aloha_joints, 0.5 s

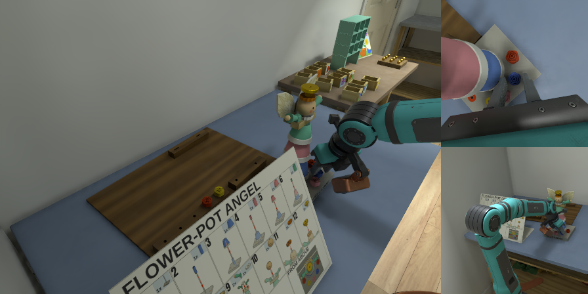R joints 0 -12 129 -16 43 -143, 568 -41 56, 36 -19 -91, -45 -89 1, 31. Base. Camera 309 607 586, 59 -56 -58, -68 -73 1
[-0.003, -0.216, 2.259, -0.286, 0.743, -2.497, 0.28, 0.000, 0.000, 0.000]

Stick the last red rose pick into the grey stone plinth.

[-0.137, -0.298, 2.186, -0.349, 0.960, -2.255, 0.28, 0.000, 0.000, 0.000]
